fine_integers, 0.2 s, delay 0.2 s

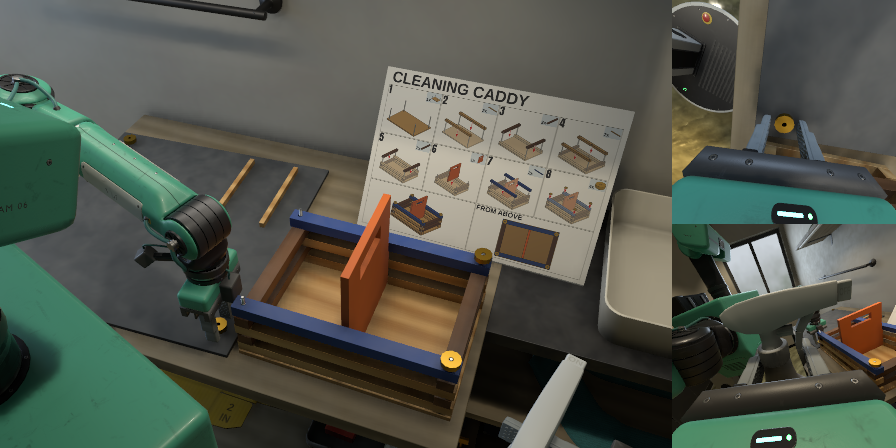R 310 -321 313, -12 99 -1, 98 12 -17, 51. L 384 180 26, 0 0 -100, 92 39 0, 39. Base. Camera 25 -390 818, 56 49 -67, 65 -76 -2
31029,-32069,31290,-12091,-11516,-9927,5091,38396,18018,2648,17290,26224,14,3907,0,0,0

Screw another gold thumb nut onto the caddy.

31036,-32057,31349,-12113,-11500,-9901,4608,38467,18084,2193,17285,26218,19,3907,2,-1,-1
